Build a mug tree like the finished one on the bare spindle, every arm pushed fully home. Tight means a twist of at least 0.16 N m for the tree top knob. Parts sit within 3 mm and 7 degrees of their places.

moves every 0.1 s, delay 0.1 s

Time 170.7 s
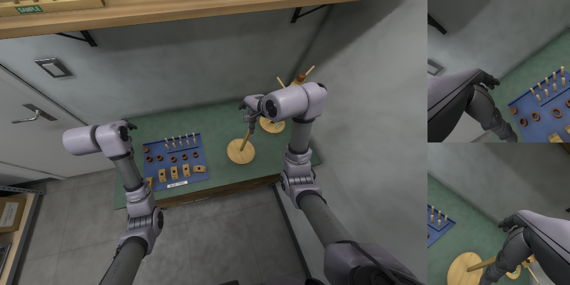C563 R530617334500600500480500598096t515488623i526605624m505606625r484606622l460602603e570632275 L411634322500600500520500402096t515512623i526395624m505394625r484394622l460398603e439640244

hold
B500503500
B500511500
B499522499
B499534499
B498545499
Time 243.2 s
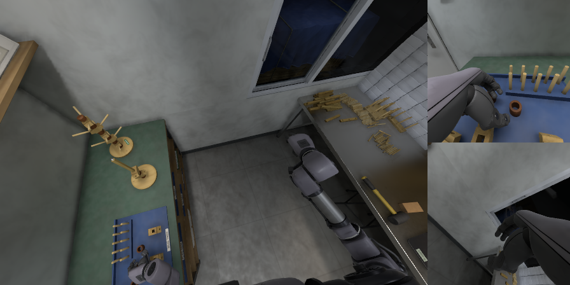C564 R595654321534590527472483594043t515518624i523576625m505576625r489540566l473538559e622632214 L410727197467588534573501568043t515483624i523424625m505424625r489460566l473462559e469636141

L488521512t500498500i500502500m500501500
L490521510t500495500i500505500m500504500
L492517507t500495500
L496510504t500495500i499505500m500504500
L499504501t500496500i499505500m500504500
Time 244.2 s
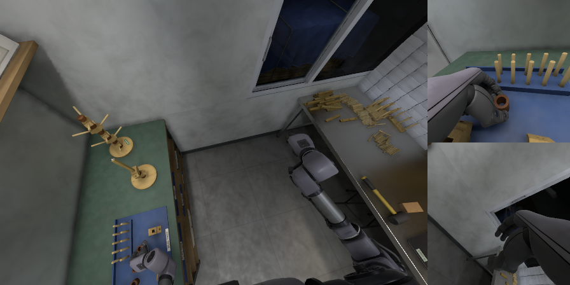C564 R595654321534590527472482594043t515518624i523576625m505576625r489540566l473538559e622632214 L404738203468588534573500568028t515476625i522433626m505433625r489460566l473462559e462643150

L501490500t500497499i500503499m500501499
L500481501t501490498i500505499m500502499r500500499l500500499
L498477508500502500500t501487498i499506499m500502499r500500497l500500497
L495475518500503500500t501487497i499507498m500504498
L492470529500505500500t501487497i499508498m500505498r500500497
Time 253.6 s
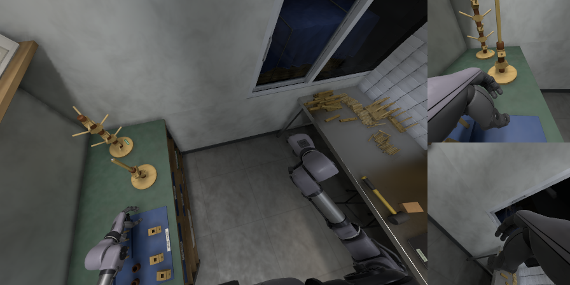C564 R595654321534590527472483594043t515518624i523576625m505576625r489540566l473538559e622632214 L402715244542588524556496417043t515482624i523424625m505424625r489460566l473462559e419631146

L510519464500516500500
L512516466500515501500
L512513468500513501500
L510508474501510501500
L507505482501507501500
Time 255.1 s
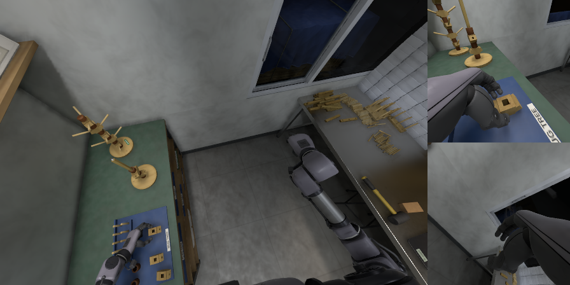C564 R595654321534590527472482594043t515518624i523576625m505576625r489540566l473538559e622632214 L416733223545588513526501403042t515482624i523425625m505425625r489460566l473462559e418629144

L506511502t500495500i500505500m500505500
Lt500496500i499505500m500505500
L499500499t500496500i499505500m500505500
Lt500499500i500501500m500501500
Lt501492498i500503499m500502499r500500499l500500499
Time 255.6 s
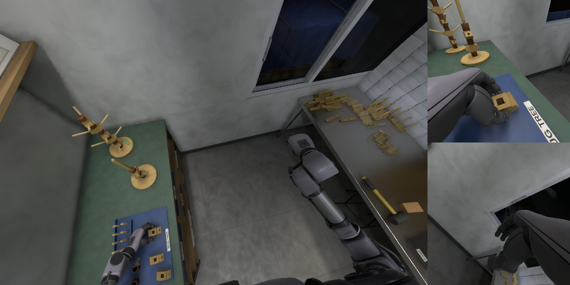C564 R595654321534590527472482594043t515518624i523576625m505576625r489540566l473538559e622632214 L418737224545588513526501403031t515478625i522431626m505431626r489460566l473462559e422633147

Lt501485496i500506498m500505498r500500497l500500497
L500499500t502482495i499508498m500507497
L499491500m500508497r500500497
L498482501i499510498m500509497r500500497l500500498
L494479505l500500498
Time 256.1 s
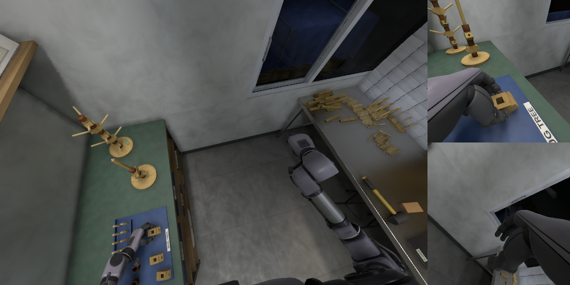C564 R595654321534590527472482594043t515518624i523576625m505576625r489540566l473538559e622632214 L418735224545588513526501403029t515475624i522431625m505431625r489460563l473462556e422632146

L489479513r500500497l500500498
L482476522r500500497l500499498
L477471529500500499500
L475468532500499499500t501483496r500499497l500499498
L475465535500499499500
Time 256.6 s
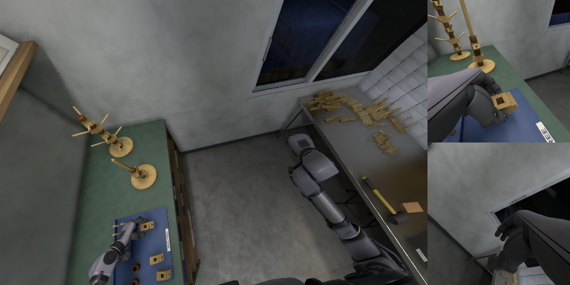C564 R595654321534590527472482594043t515518624i523576625m505576625r489540566l473538559e622632214 L409722233546588513526500403029t515476624i522432626m505432625r489460558l473461553e414627145

L476464535500498499500
L477463536500498499500t502483496r500499499l500499499
L478463536500498499500
L478463536500498499500
L477463536499497500500r500499499l500499499
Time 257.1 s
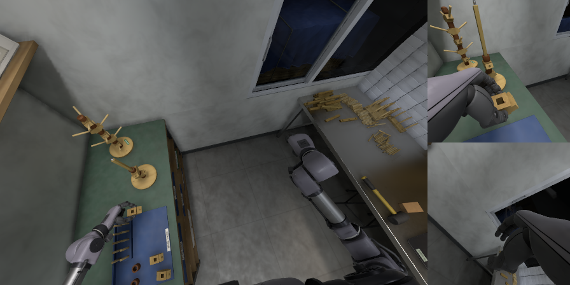C564 R595654321534590527472482594043t515518624i523576625m505576625r489540566l473538559e622632214 L397703252547587514529500404029t514476624i522432626m505432625r488458556l472460551e400621152

L477463536499497501500
L476463536499497501500
L475463536500497501500
L475463535499497501500
L477463534499497501500
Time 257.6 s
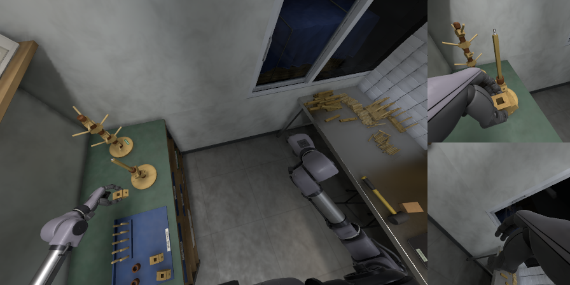C564 R595654321534590527472482594043t515518624i523576625m505576625r489540566l473538559e622632214 L384684270545588515534499406029t514476624i522432626m505432625r488457555l472459551e389615163

L478461533499497501500
L478459533500497501500
L479458531500497501500
L481457529500496501500
L485455527500496500500
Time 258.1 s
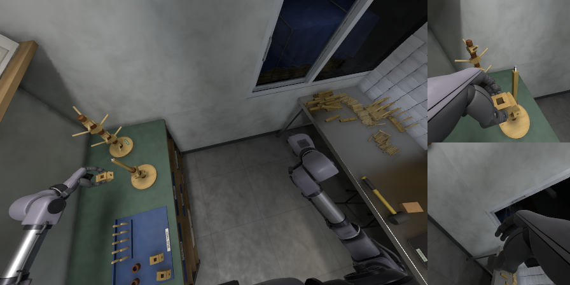C564 R595654321534590527472482594043t515518624i523576625m505576625r489540566l473538559e622632214 L373663286543589516539498408029t514476624i522432626m505432625r488457555l472459551e384612176

L491458525501497500500
L498467521502497500500
L504477516502498500500
L505489508502499500500
L503496503
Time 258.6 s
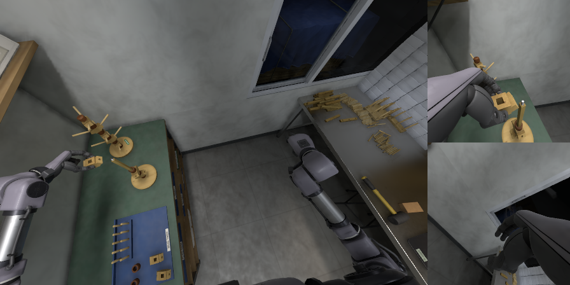C564 R595654321534590527472482594043t515518624i523576625m505576625r489540566l473538559e622632214 L371646297542588520543499410029t514476624i522432626m505432625r488457555l472459551e382613186

hold
hold
hold
L509500504500500499500
L518500509
L524500512
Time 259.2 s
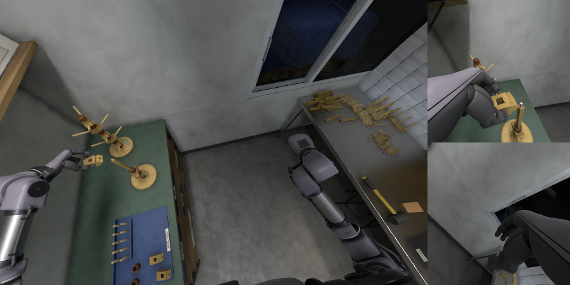C564 R595654321534590527472482594043t515518624i523576625m505576625r489540566l473538559e622632214 L372646298542588521544500410029t514476624i522432626m505432625r488457555l472459551e383614186

L525500511
L520500509
L516500507
L508502504
L503504502
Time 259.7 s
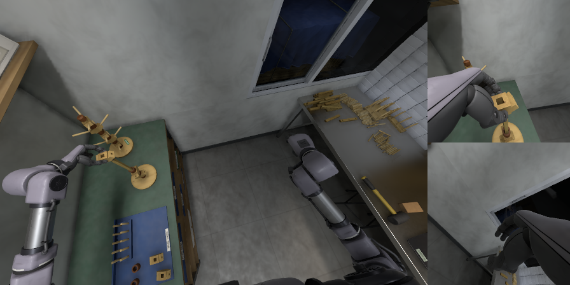C564 R595654321534590527472482594043t515518624i523576625m505576625r489540566l473538559e622632214 L383646303543588521544500410029t514476624i522432626m505432625r488457555l472459551e390624193

L501510500500500499500t503483496
L500513500
L500514500
L500511500
L500506500
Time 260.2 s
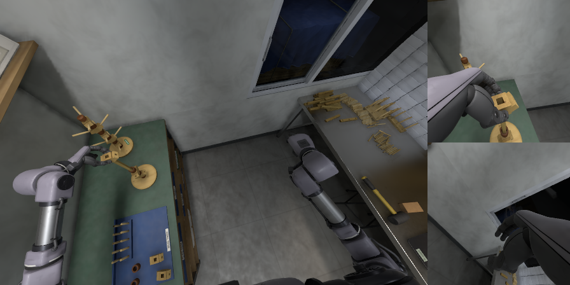C564 R595654321534590527472482594043t515518624i523576625m505576625r489540566l473538559e622632214 L384651304544588521544499410029t515476624i522432626m505432625r488457555l472459551e393628194

hold
L500501500
hold
hold
hold
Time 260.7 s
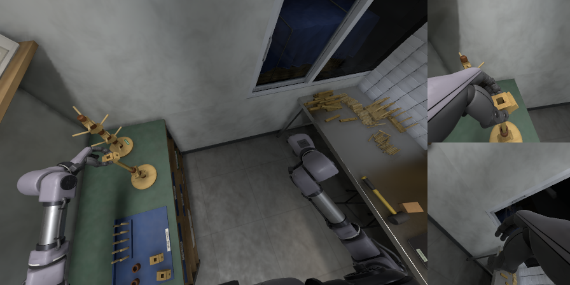C564 R595654321534590527472482594043t515518624i523576625m505576625r489540566l473538559e622632214 L384652304543588521544500410029t515476624i522432626m505432625r488457555l472459551e394628193

L500513500
L500527500
L501542500500499500500
L500549500
L500555499
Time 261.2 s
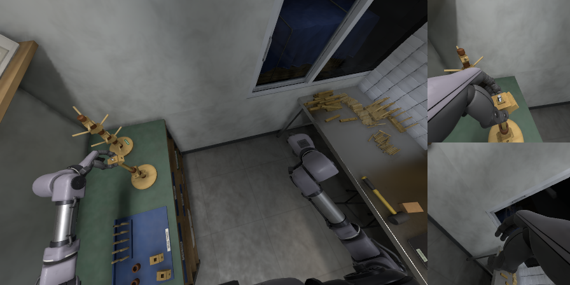C564 R595654321534590527472482594043t515518624i523576625m505576625r489540566l473538559e622632214 L384664304543588521544500410029t515476624i522432626m505432625r488457555l472459551e398632194

L500554500500499500500
L501547500
L501539500500499501500
L500529500
L500520500t501487497i500507498m500506498
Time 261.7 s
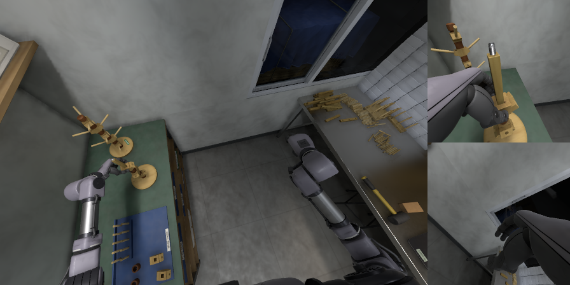C564 R595654321534590527472482594043t515518624i523576625m505576625r489540566l473538559e622632214 L384689304543588522545500411029t515476624i522432626m505432625r488457555l472459551e409640198

L500510500t500496499i500502499m500502499
Lt500501500i500499500m500499500
hold
Li500499500m500499500
Lt500501500i500499500m500499500
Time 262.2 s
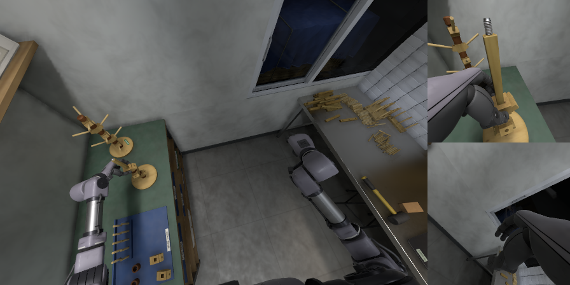C564 R595654321534590527472482594043t515518624i523576625m505576625r489540566l473538559e622632214 L384693304543588522545500411032t515478624i522430626m505431625r488457555l472459551e411641199

Lt500503500i500497500m500497500
Lt500506500i501494500m500494500r500501503l500501502
Lt500504500r500501505l501502505
Lt500502500r500500506l501503506
Lr500501506l501502506
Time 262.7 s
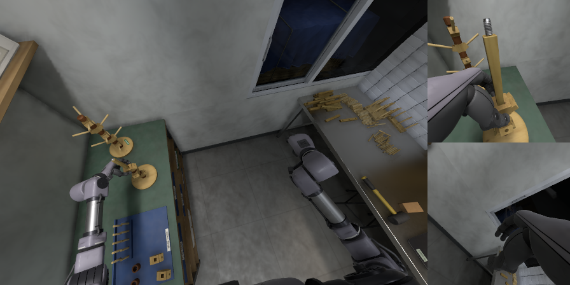C564 R595654321534590527472482594043t515518624i523576625m505576625r489540566l473538559e622632214 L384692304543588522545500411043t515483624i523424625m505425625r488458559l473461554e411641199

Lr500501505
Lr500502504l500500503
hold
hold
L494489497r500500501
L488479494
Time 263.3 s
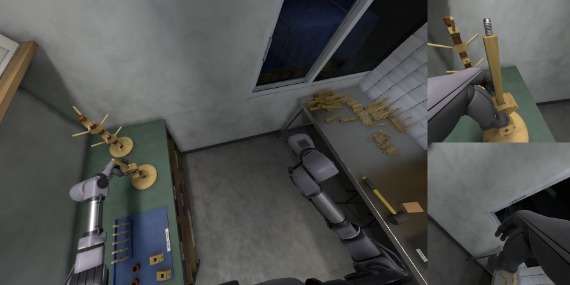C564 R595654321534590527472482594043t515518624i523576625m505576625r489540566l473538559e622632214 L384692304543588522545500411043t515483624i523424625m505424625r489460565l473462559e411641199

L482476489499503500500
L482481485498507501500
L478485479497513502500
L476488473497517502500
L480492468498519502500
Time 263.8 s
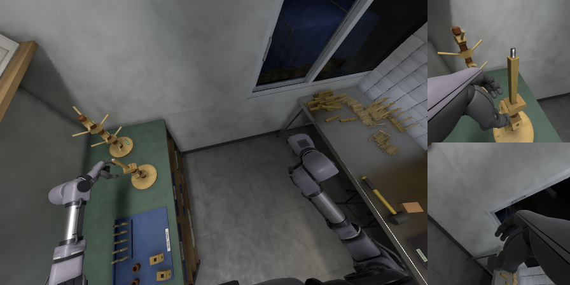C564 R595654321534590527472482594043t515518624i523576625m505576625r489540566l473538559e622632214 L376683297543589515537498407043t515482624i523424625m505424625r489460566l473462560e400633194

L488497464498519501500
L496503461497519501500
L501507459497519501500
L506510456497520500500
L509512455497520499500
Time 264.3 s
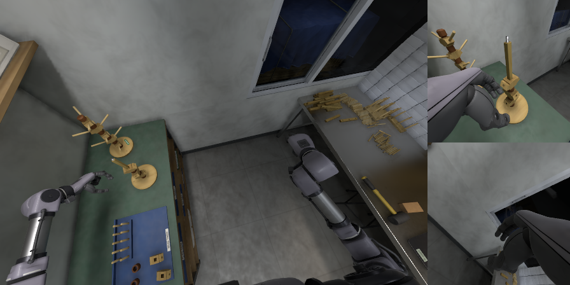C564 R595654321533590527472482594043t515518624i523576625m505576625r489540566l473538559e622632214 L371682278542591497504495400043t515482624i523424625m505424625r489460566l473462560e388621185

L511512456497520499500
L512513455498520499500
L513513454498520499500
L514514454498520499500
L514514456498520499500
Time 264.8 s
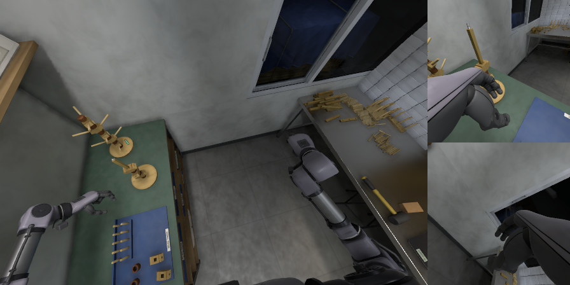C564 R595654321533590527472482594043t515518624i523576625m505576625r489540566l473538559e622632214 L376688254539590479469491405043t515482624i523424625m505424625r489460566l473462560e385614176

L515514455499520498500
L515514454499520498500
L515516453499520498500
L515517453499519498500
L515519453499520498500
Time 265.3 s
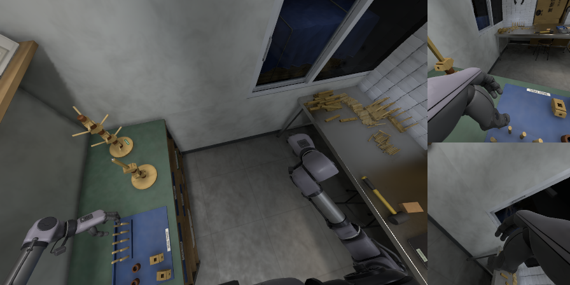C564 R595654321534590527472482594043t515518624i523576625m505576625r489540566l473538559e622632214 L384696230531589465438491422043t515482624i523424625m505424625r489460566l473462560e385611169

L513521453500520498500
L514524454500520498500
L514526455500519499500
L515527455501520499500
L516529457501520499500
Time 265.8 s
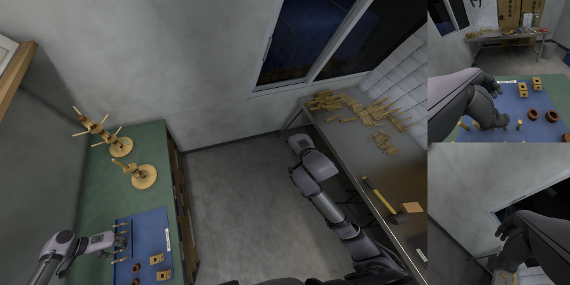C564 R595654321534590527472482594043t515518624i523576625m505576625r489540566l473538559e622632214 L391707206520588456415493448043t515482624i523424625m505424625r489460566l473462560e391616161

L517531457501520498500
L520530459501519498500
L521528460500519498500
L519521468500516498500
L515515478500512497500
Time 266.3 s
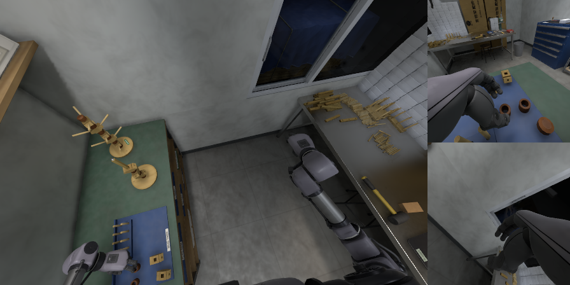C564 R595654321534590527472483594043t515518624i523576625m505576625r489540566l473538559e622632214 L400722184507588454402497480043t515482624i523424625m505424625r489460566l473462560e404626155

L507507489
hold
hold
hold
hold
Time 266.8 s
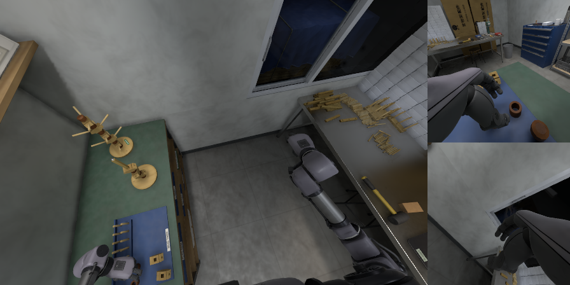C564 R595654321534590527472482594043t515518624i523576625m505576625r489540566l473538559e622632214 L404726178504588453400500491043t515482624i523424625m505424625r489460566l473462560e410630154

L500507493
L500514486
L501520482
L501522483t500498500i500502500m500502500
L501521486t500495500i500505500m500505500
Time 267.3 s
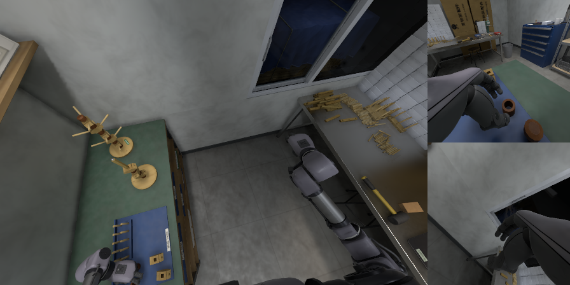C564 R595654321534590527472482594043t515518624i523576625m505576625r489540566l473538559e622632214 L404732172505588453400500490043t515482624i523424625m505424625r489460566l473462560e412632155

L502518490
L501511495500501501500t500496500i499505500m500505500
L500504498t500496500i499505500m500505500
Li499505500m500505500
Lt500496500i499506500m500505500
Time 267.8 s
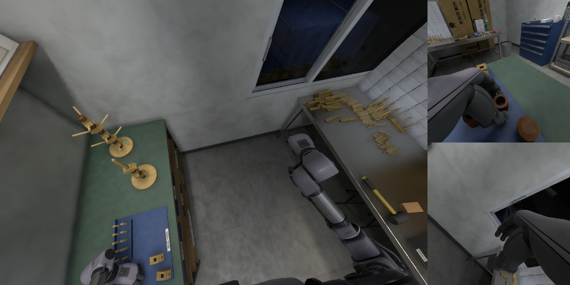C564 R595654321534590527472482594043t515518624i523576625m505576625r489540566l473538559e622632214 L404738169504588453400499491030t515477624i522431626m505431625r489460566l473462560e416636158

Lt500501500i499506500m500501500
Lt500496499i500502499m500501499
L500498500t501489497i500504498m500504498r500500498l500500498
L500490500t502481495i500506497m500507497r500500497
L498481501500499500500t502485496i500506498l500500497
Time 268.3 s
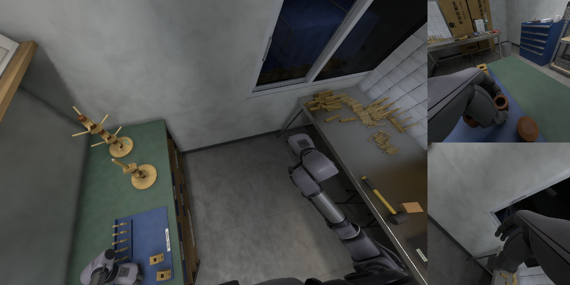C564 R595654321534590527472482594043t515518624i523576625m505576625r489540566l473538559e622632214 L404738169504588453400499491027t515476624i522434625m505433625r489460565l473462559e416636158

L494476506500495500500t501486497i499507499r500500497
L490474514500489501500t501485496i499508498m500508497r500500497l500500498
L487471523499484501500l500500498
L486467530498481500500t502484496r500500497l500500498
L488465536498480499500l500500498
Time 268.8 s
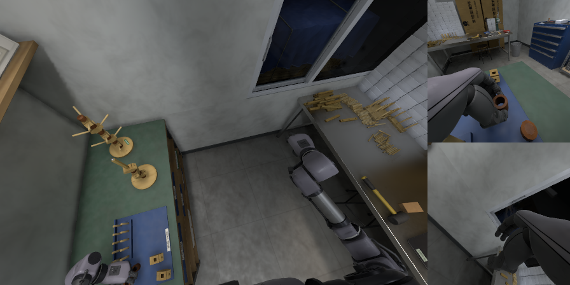C564 R595654321534590527472482594043t515518624i523576625m505576625r489540566l473538559e622632214 L401725175510588453403498475026t515475624i522434625m505434625r489460561l473462555e406626152

L490466540498479499500r500499497l500499498
L492470545497479499500
L493473549497480499500
L493476554498481500500r500499498l500499498
L492479553499481501500
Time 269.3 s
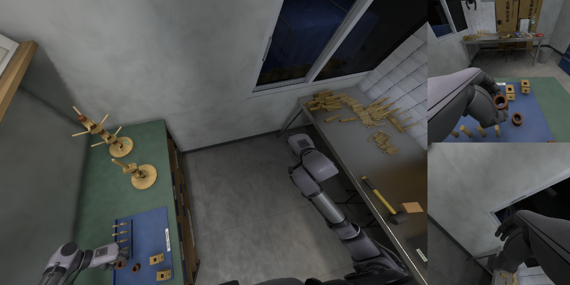C564 R595654321534590527472482594043t515518624i523576625m505576625r489540566l473538559e622632214 L396709198527585456418496443026t515475624i522434625m505434625r488459557l473462553e392613156

L492481555499482502500
L491482554499482502500r500499499l500499499
L490482555500482502500
L489480554500482502500
L490479553501482502500
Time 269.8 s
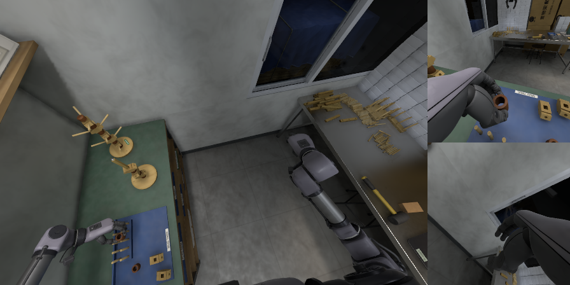C564 R595654321534590527472482594043t515518624i523576625m505576625r489540566l473538559e622632214 L392699226537586464440493420026t515475624i522434625m505434625r488457555l472460551e387612164

L490478552501482502500
L489476550500481501500
L489474550500481501500
L489472549501480502500
L489472548501480502500
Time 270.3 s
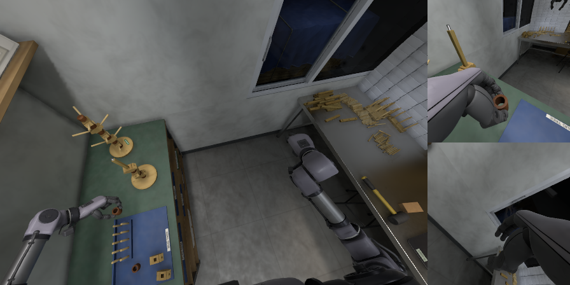C564 R595654321534590527472482594043t515518624i523576625m505576625r489540566l473538559e622632214 L386686253544587478469492405026t515475624i522434625m505434625r488457555l472460551e384612172

L488471545501479501500
L489469543501480501500
L488466542502479502500
L488466540502480501500
L487465537502479501500
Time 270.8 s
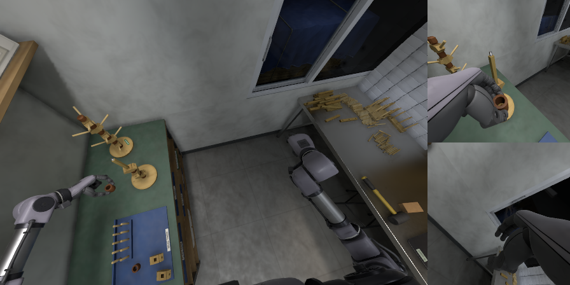C564 R595654321534590527472482594043t515518624i523576625m505576625r489540566l473538559e622632214 L380670276547588496505493400026t515475624i522434625m505434625r488457555l472460551e383611177

L487465534502480501500
L487464531503480501500
L487463530503480501500
L489469523503484500500
L493477516504489500500
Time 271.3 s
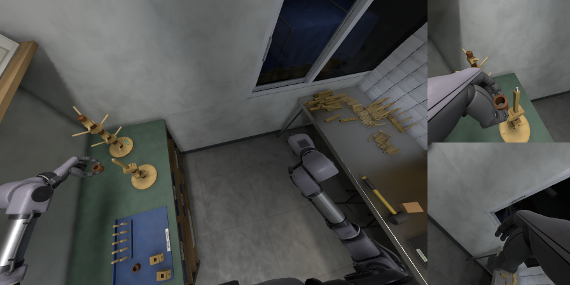C564 R595654321534590527472482594043t515518624i523576625m505576625r489540566l473538559e622632214 L373651294543589516539497408026t515475624i522434625m505434625r488457555l472460551e382613183

L496488508503494500500
L499496503
L500500501500499500500
hold
hold
